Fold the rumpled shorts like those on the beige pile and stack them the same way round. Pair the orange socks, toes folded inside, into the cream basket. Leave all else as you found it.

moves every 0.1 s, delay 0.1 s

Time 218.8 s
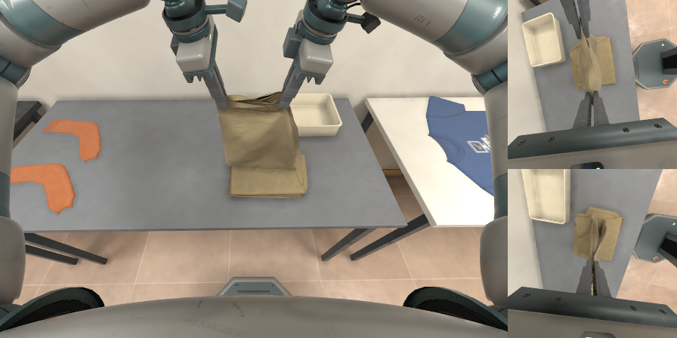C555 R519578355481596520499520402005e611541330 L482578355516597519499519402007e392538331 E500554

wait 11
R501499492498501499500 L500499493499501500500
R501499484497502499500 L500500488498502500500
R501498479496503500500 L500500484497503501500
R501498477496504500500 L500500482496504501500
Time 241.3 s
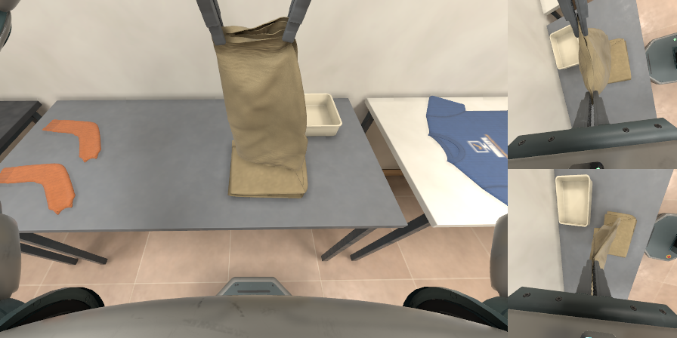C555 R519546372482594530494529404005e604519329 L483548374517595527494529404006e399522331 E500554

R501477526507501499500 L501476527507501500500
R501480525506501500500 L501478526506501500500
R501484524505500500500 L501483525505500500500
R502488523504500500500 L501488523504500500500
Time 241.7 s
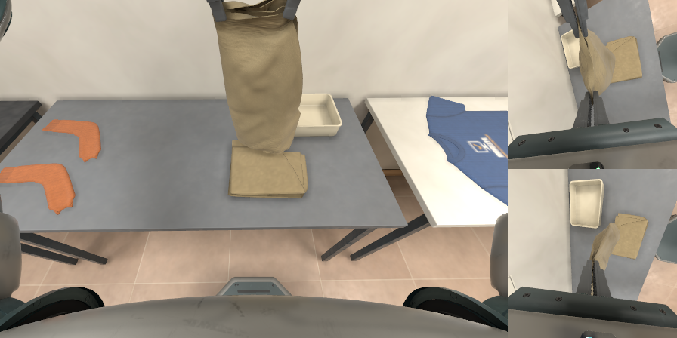C555 R519539381483592536493535407005e601515329 L483541384518592534493535407006e402519331 E500554

R501492522504500500500 L501493522504500500500
R501495520504501500500 L501495521504500500500
R501497520 L501496520
R501497519503501500500 L501496520503500499500e507499502
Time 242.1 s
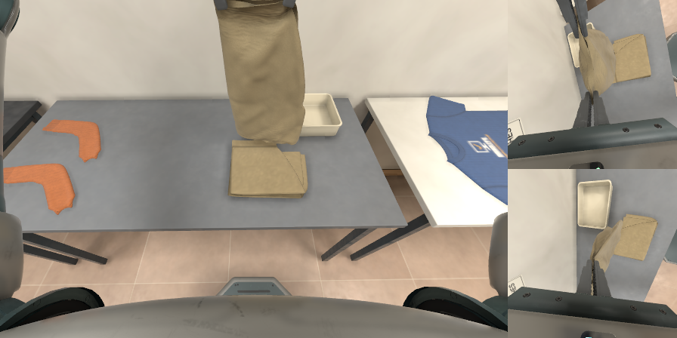C555 R520537389483590539493539408005e599515329 L484539392518591537492539408006e405518332 E500554

R501497520503500500500 L501497520503500499500
R501497520504500500500 L500497520504501500500
R501497520 L501497520504501500500
R501497519503501499500 L501496520
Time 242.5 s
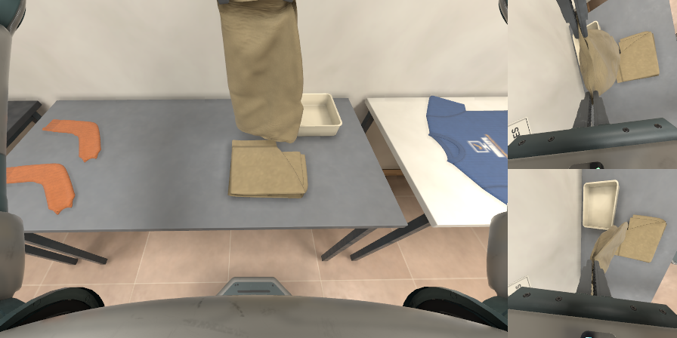C555 R520536397483589542493541409005e597515330 L484538399519590539492541409006e407517333 E500554

R501497520503501499500 L501497520503500500500
R500497518504501500500 L501497519503500500500
R501497512503500500500 L500497513
R501498505
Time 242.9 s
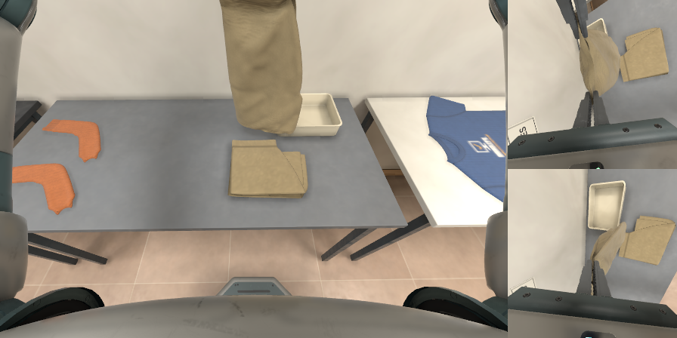C555 R520536404484588545492544411005e594515331 L484537407519589542492544410006e411517334 E500554

hold
hold
hold
L500499499
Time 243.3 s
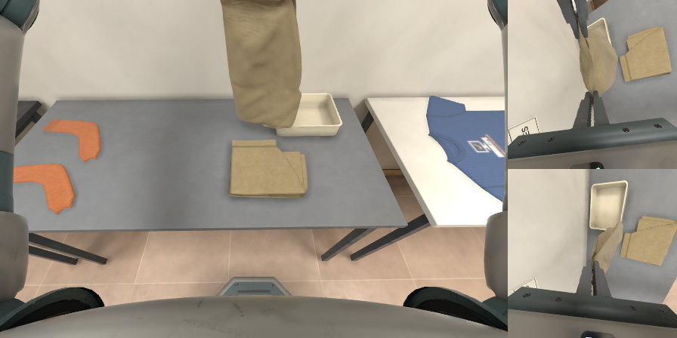C555 R520536405484588545493545411005e594515331 L484537408519589542492544411006e411517334 E500554

L500499499501500500500
hold
R500498498
hold
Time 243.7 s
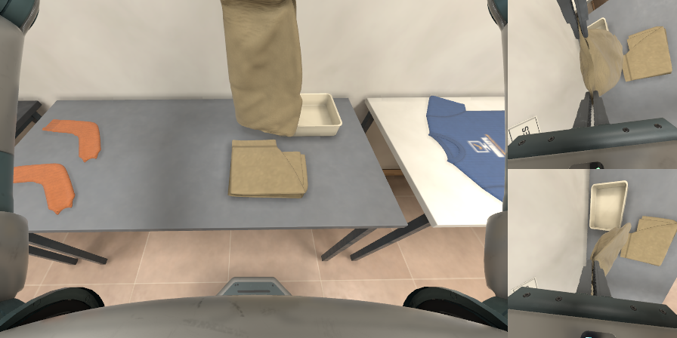C555 R521536405484588545493545411005e594515331 L485537408519588543492545411006e411517334 E500554

hold
hold
hold
hold
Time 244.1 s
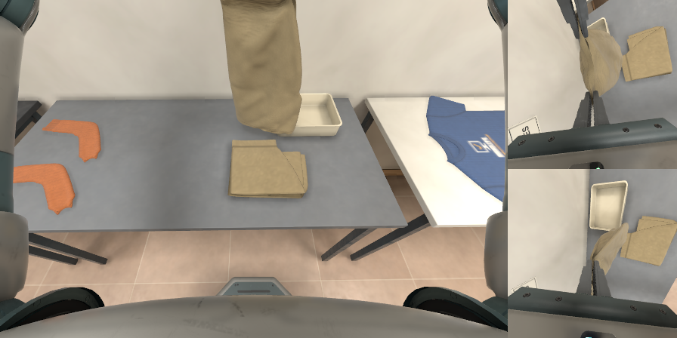C555 R520536405484588545493545411005e594515331 L484537408519588543492545411006e411517334 E500554

hold
hold
hold
hold
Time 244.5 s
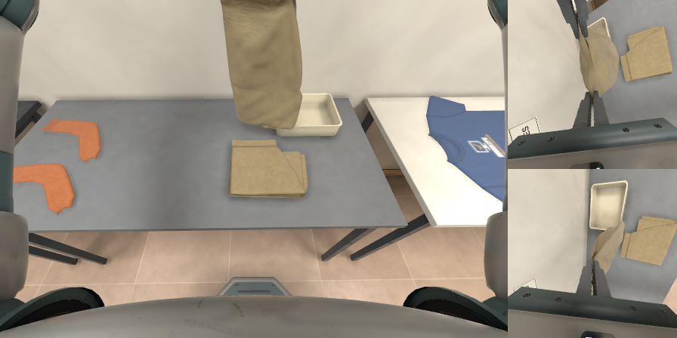C555 R520536405484588545493545411005e594515331 L484537408519588543492545411006e411517334 E500554

hold
hold
hold
hold
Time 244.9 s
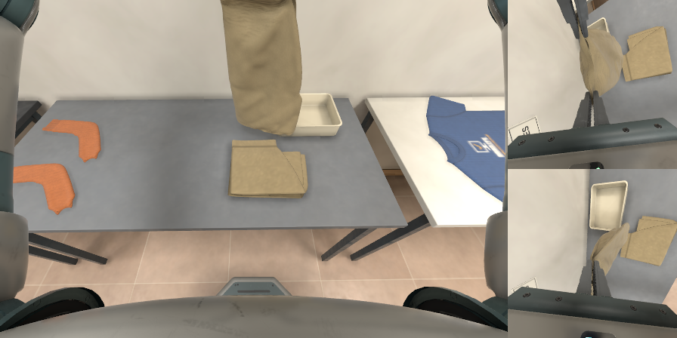C555 R520536405484588545493545411005e594515331 L484537408519588543492545411006e411517334 E500554

hold
hold
hold
hold
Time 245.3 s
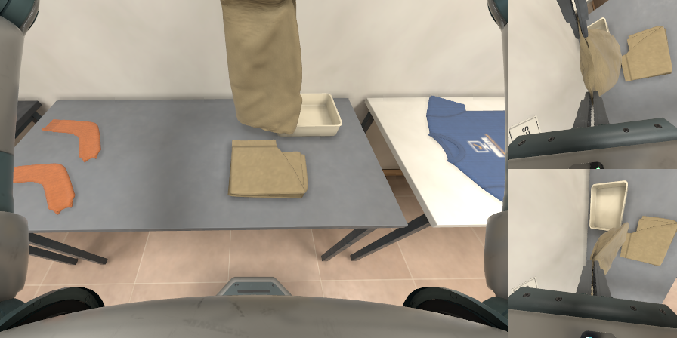C555 R520536405484588545493545411005e594515331 L484537408519588543492545411006e411517334 E500554

hold
hold
hold
hold
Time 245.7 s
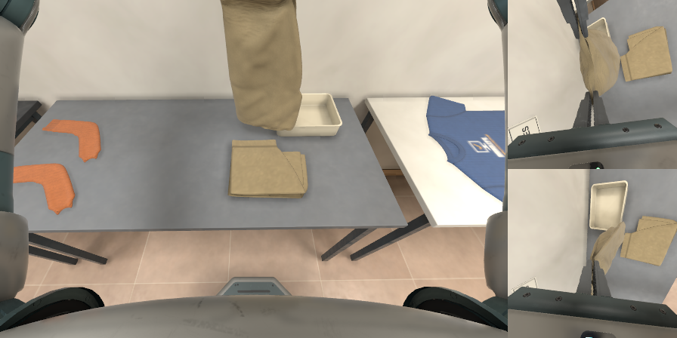C555 R520536405484588545493545411005e594515331 L484537408519588543492545411006e411517334 E500554

hold
hold
hold
hold
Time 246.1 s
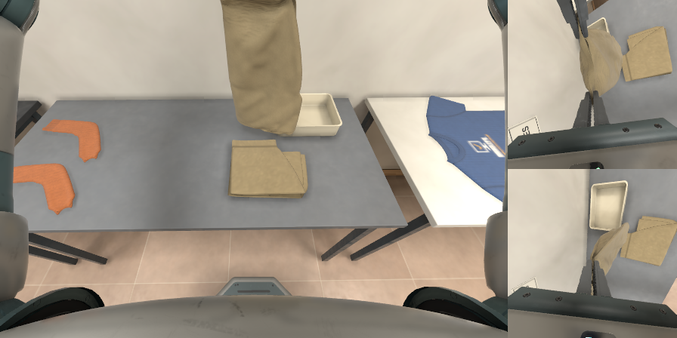C555 R520536405484588545493545411005e594515331 L484537408519588543492545411006e411517334 E500554

hold
hold
hold
hold
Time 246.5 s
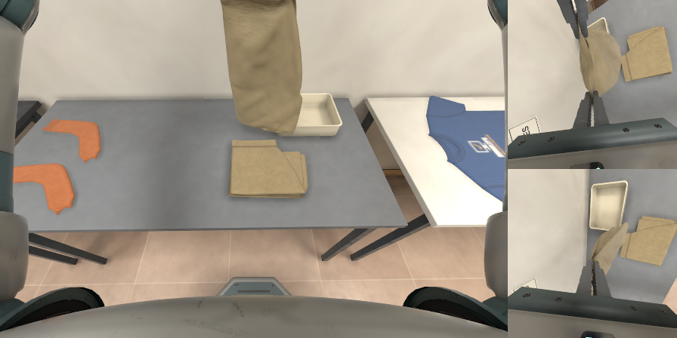C555 R520536405484588545493545411005e594515331 L484537408519588543492545411006e411517334 E500554

hold
hold
hold
hold
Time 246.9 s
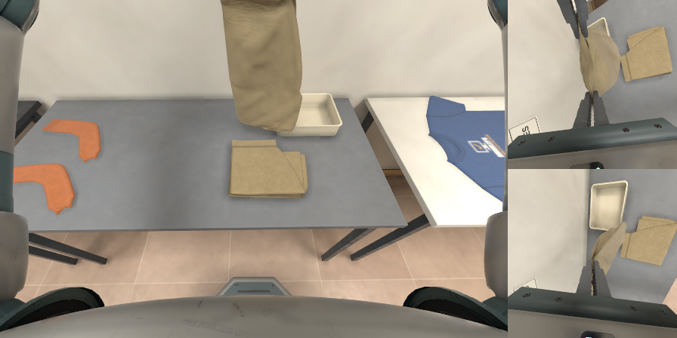C555 R520536405484588545493545411005e594515331 L484537408519588543492545411006e411517334 E500554

hold
hold
hold
hold
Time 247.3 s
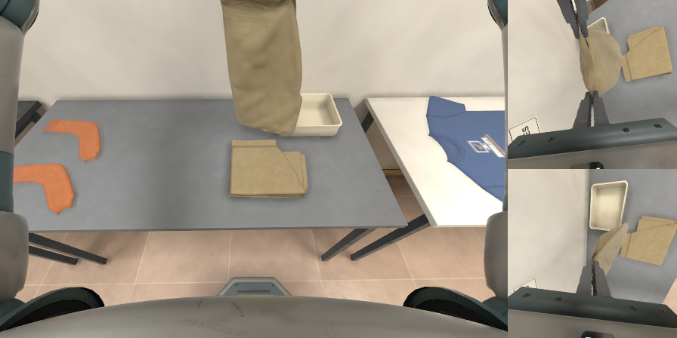C555 R520536405484588545493545411005e594515331 L484537408519588543492545411006e411517334 E500554

hold
hold
hold
hold
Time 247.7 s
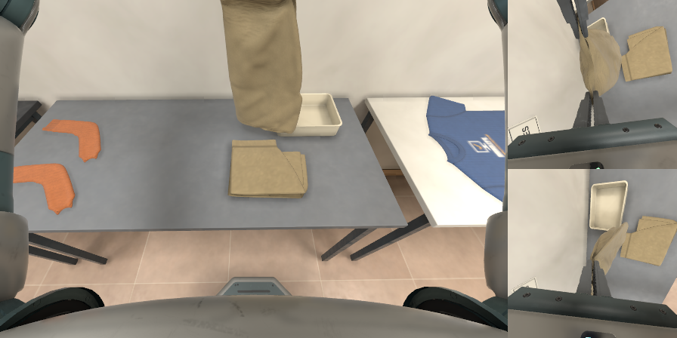C555 R520536405484588545493545411005e594515331 L484537408519588543492545411006e411517334 E500554

hold
hold
hold
hold
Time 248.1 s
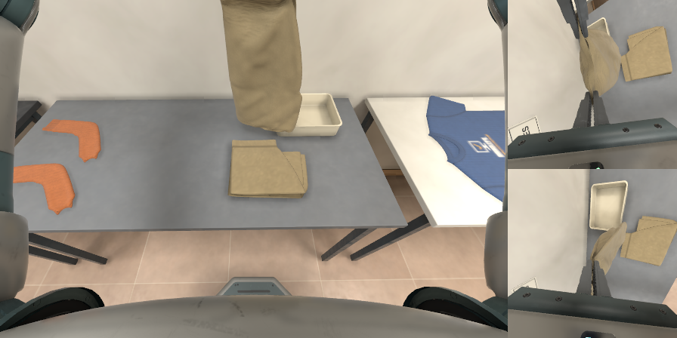C555 R520536405484588545493545411005e594515331 L484537408519588543492545411006e411517334 E500554

hold
hold
hold
hold
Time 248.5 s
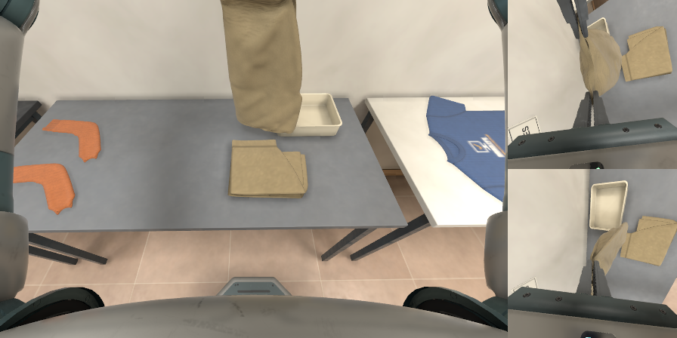C555 R520536405484588545493545411005e594515331 L484537408519588543492545411006e411517334 E500554

hold
hold
hold
hold
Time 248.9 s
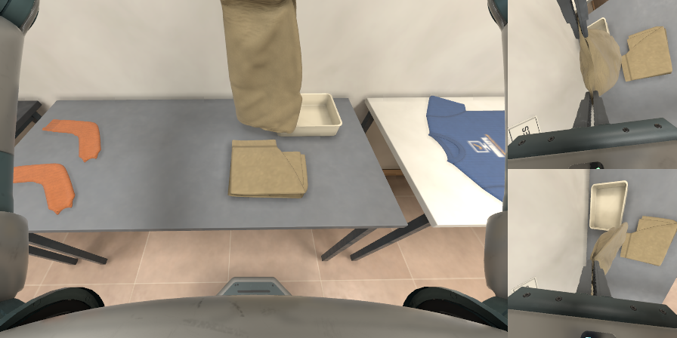C555 R520536405484588545493545411005e594515331 L484537408519588543492545411006e411517334 E500554

hold
R501506495500501500500 L500507496500500499500
R501514492 L500515494
R501520489500502500500 L500522491499501499500
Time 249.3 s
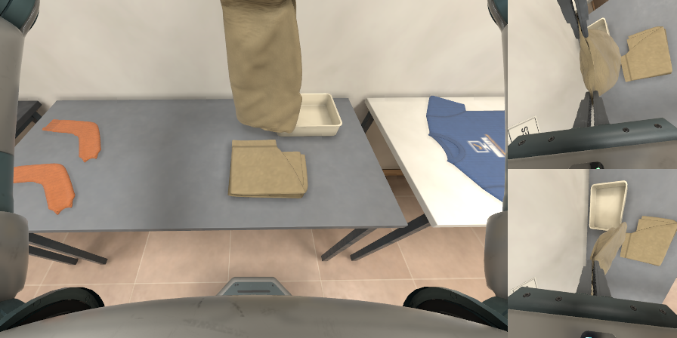C555 R521537404484588545492545411005e594515331 L485538408520588543492545411006e411518334 E500554

R501521488499502500500 L500523489
R501520484498502500500 L500522486498501500500
R501519480497501500500 L500521482497502500500
R501518475496501500500 L500520477496502501500
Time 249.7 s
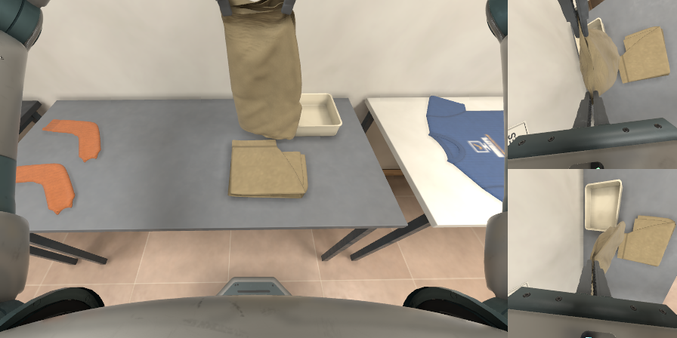C555 R521544400485588544490543410005e598519331 L485547404520589541491543410006e407523334 E500554

R500518472496502500500 L500519474496502501500e490509499
R499516469495502500500 L500518470496501501500
R499515466495501500500 L499517467495501500500
R500514463495501501500 L498515465495501500500
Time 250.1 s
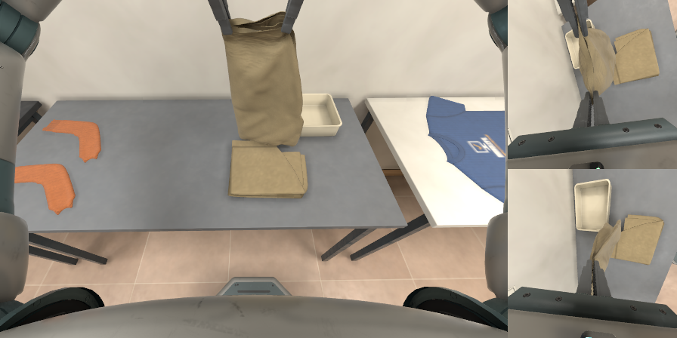C555 R521551391486590540488539409005e601522331 L485554395520591536489539409006e403527334 E500554

R499514462495501501500 L499514463495501500500
R499513461495501501500 L499514462495501501500
R499513461495501500500 L499515462495501501500
R499513461494500500500 L499515462494501501500
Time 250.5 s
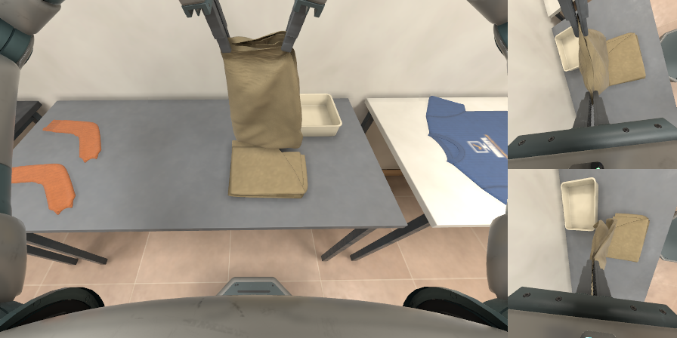C555 R520557378485592536487534407005e605525330 L484559383520593531488534407006e399530333 E500554

R499514461494500500500e508504497 L499515463494501501500
R499514461493501501500 L498515463494501501500e494506498
R499514462494501501500 L499515463494501501500e494505498
R499514462494501501500 L499515463494501501500
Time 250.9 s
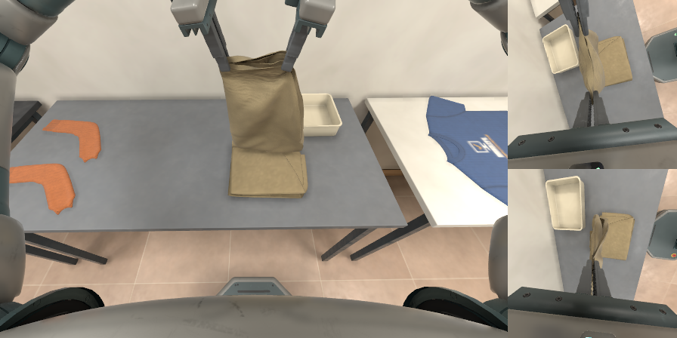C555 R520562366485594529486527405005e608526329 L484565371520595525487528405006e396532332 E500554

R499514463494501501500 L499515464494501501500
R499514465494501501500 L498515466494501501500
R499514467494500501500 L498514468494501501500
R499514469494500500500 L499515469494501501500
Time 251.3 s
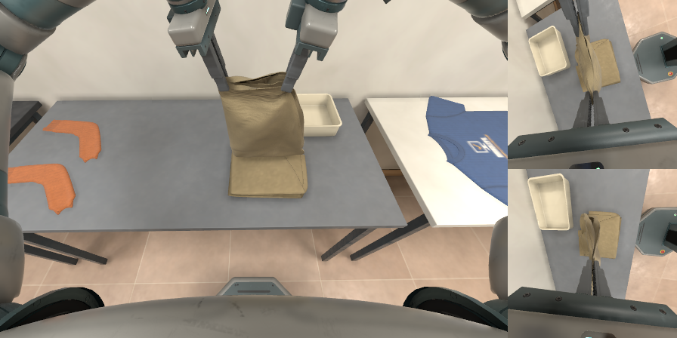C555 R519567354484596524485521403005e610528329 L483570359519596518486521403006e393534331 E500554

R499514470494500500500 L499515470494501501500
R498515470495501500500 L499515471495500501500
R498514472495500501500 L498513473495500501500
R499509479 L499509480
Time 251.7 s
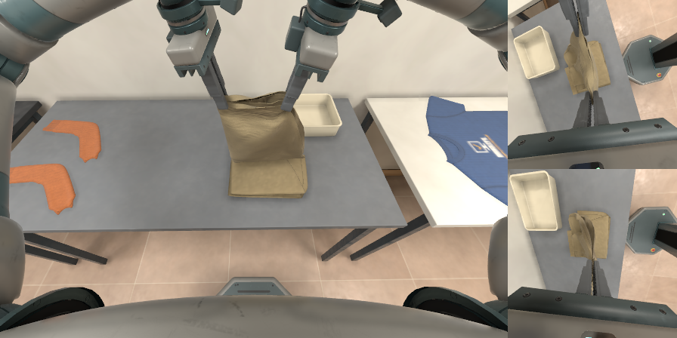C555 R519573344484597518484515402005e611530329 L483576349518598512485515402006e392537331 E500554

hold
hold
hold
hold
